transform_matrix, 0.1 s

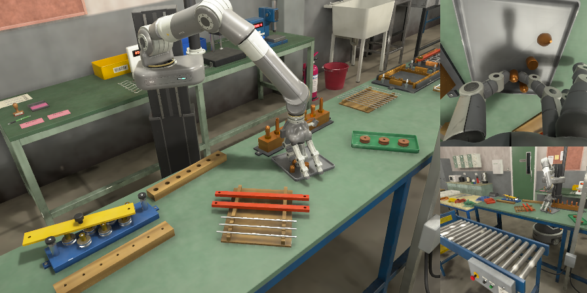R 426 500 31, 0 0 -100, 94 35 0, 13, tips 0 -19 175, 30 116 164, 0 18 177, -30 116 164. Base. Camera 1590 191 801, -87 2 -50, 7 99 -9
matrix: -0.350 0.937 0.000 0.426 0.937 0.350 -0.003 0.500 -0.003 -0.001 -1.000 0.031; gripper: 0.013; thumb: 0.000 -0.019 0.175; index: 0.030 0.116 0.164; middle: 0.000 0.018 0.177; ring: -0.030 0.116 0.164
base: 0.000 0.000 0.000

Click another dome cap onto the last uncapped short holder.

matrix: -0.337 0.941 0.000 0.417 0.941 0.337 -0.002 0.501 -0.002 0.000 -1.000 0.055; gripper: 0.000; thumb: 0.000 0.005 0.164; index: 0.030 0.108 0.170; middle: 0.000 -0.019 0.157; ring: -0.030 0.109 0.170
